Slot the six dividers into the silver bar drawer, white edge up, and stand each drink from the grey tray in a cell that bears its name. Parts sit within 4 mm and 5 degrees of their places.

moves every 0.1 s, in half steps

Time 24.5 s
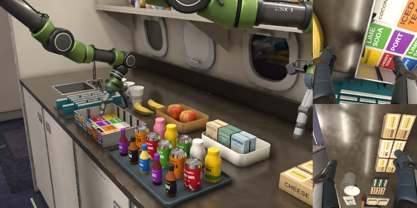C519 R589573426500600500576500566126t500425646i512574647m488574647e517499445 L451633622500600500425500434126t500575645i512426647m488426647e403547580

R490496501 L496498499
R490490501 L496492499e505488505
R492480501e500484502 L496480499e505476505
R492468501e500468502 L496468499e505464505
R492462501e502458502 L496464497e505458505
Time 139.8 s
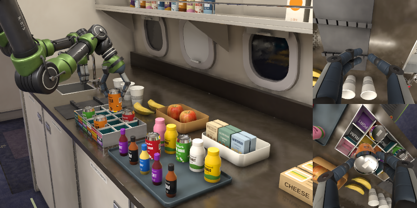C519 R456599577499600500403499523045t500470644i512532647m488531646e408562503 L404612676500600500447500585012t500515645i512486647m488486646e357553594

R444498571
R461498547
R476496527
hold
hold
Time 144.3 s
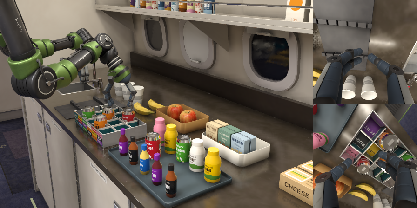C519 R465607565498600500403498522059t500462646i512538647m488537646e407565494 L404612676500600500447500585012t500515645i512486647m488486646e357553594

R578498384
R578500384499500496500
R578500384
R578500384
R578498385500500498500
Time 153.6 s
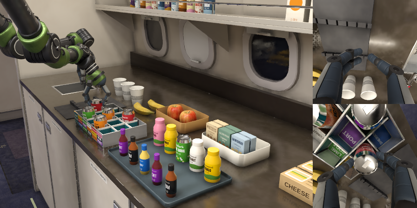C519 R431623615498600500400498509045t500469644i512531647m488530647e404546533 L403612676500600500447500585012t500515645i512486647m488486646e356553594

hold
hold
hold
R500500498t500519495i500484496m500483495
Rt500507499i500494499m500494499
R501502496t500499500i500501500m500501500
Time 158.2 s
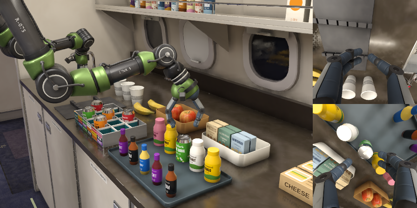C519 R523607514500600500400500509059t500462646i512538647m488537647e425563484 L404612676500600500447500585012t500515645i512486647m488486646e357553594

hold
R498498500
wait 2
R498510500
R498522500
R498544500
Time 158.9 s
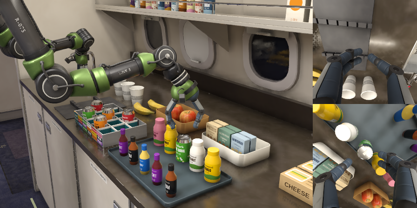C519 R523609514500600500400500509059t500462646i512538647m488537647e425563484 L404612676500600500447500585012t500515645i512486647m488486646e357553594

R498562500
R498574500
R498572500
R498556500
R498538498
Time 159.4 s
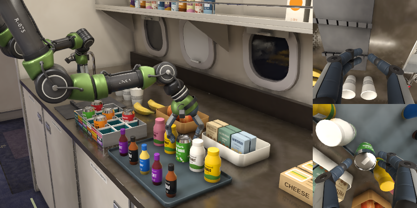C519 R523622514500600500400500509059t500462646i512538647m488537647e425563484 L404612676500600500447500585012t500515645i512486647m488486646e357553594

R498522498
hold
hold
R498498500
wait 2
Rt500509500i500491500m500492500
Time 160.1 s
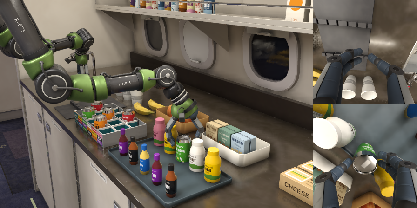C519 R523624514500600500400500509059t500462646i512538647m488537647e425563484 L404612676500600500447500585012t500515645i512486647m488486646e357553594

Rt500503500i500498500m500498500
Rt500512498i500491499m500491499
Rt500501500i500495500m500495500
Ri500499500m500495500
Rt500508498i500494499m500495499
Rt500520494i500487497m500489497
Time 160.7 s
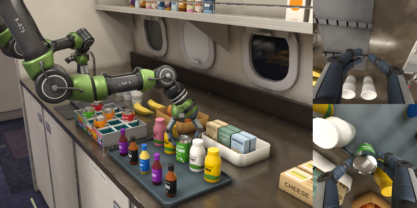C519 R523624514500600500400500509048t500467646i512532647m488531647e425563484 L404612676500600500447500585012t500515645i512486647m488486646e357553594

Rt500529490i500480495m500482495
R498492498t500526491i500479494m500481495
R498478498i500478494m500480495
R498454500t500525492
R498426500
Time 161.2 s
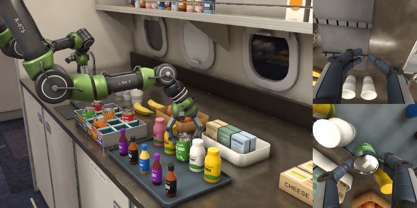C519 R523622514500600500400500509045t500470644i512532647m488531646e424563484 L404612676500600500447500585012t500515645i512486647m488486646e357553594

R495400503
R491378507
R486376516
R476390525
R464422544
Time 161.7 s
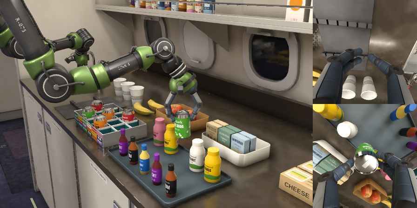C519 R521600516500600500400500509045t500470644i512532647m488531646e425563485 L404612675500600500447500585012t500515645i512486647m488486646e356553594

R451454564
R436480582
R424492599
R416496610
R412496615502500502500
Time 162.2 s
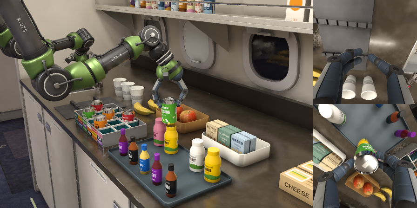C519 R509595533500600500400500509045t500470644i512532647m488531646e422563489 L404612676500600500447500585012t500515645i512486647m488486646e357553594

R411498617
R411498617
R411498617
R411498617
R412498615
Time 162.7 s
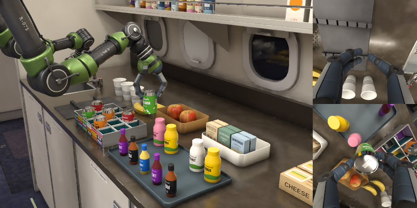C519 R494595554500600500400500509045t500470644i512532647m488531646e418562497 L404612676500600500447500585012t500515645i512486647m488486646e357553594

R412498615
R412498615
R412498615500500502500
R411498617
R412500615
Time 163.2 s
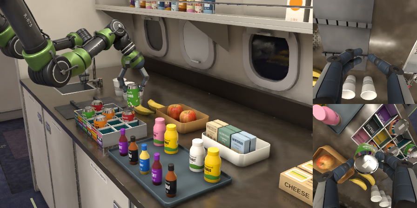C519 R475595581499600500400499509045t500470644i512532647m488531646e416559509 L404612676500600500447500585012t500515645i512486647m488486646e356553594

R412502615
R412506613502500502500
R419508606
R429510593
R444512571
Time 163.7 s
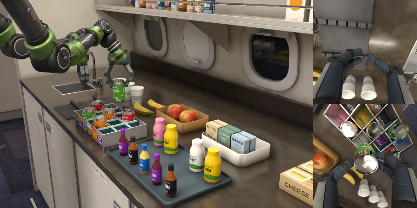C519 R458597604498600500400498510045t500470644i512532647m488531646e413551524 L403612676500600500447500585012t500515645i512486647m488486646e356553594

R464512546
R479510523
R491506509
hold
hold
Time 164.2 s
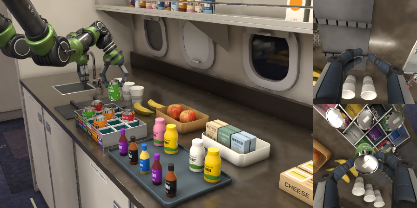C519 R453599610498600500400498509045t500470644i512532647m488531646e412548528 L403612676500600500447500585012t500515645i512486647m488486646e356553594

hold
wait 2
R501496496
R501496494
hold
hold
